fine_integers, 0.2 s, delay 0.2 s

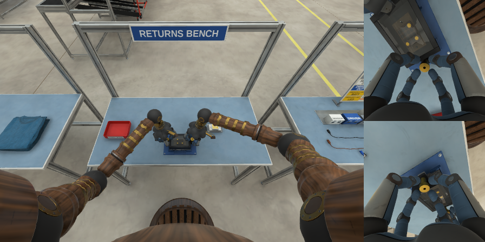R 592 -79 87, 0 18 -98, -24 96 17, 36, tips 0 -28 179, 28 0 179, 0 28 178, -28 0 179. L 591 100 87, 1 -17 -99, -97 -24 3, 37, tips 0 28 179, 28 0 179, 0 -28 179, -28 0 179. Base. Camera 109 -1 1025, 56 0 -83, -1 -100 0
59221,-7926,8687,-3735,30890,2789,3578,0,-2767,17880,2788,-29,17904,-21,2771,17833,-2826,22,17919,59116,10004,8686,23766,-18460,1630,3668,0,2829,17904,2781,-21,17904,-20,-2799,17884,-2837,13,17906,0,0,0

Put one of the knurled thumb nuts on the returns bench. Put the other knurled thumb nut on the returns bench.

59205,-7882,8665,10016,30263,2712,3630,0,-2719,17845,2807,-60,17870,-21,2806,17848,-2812,26,17921,59110,10043,8697,13819,-27199,2406,3679,0,2819,17904,2765,-31,17906,-39,-2795,17914,-2845,13,17931,6,3,3
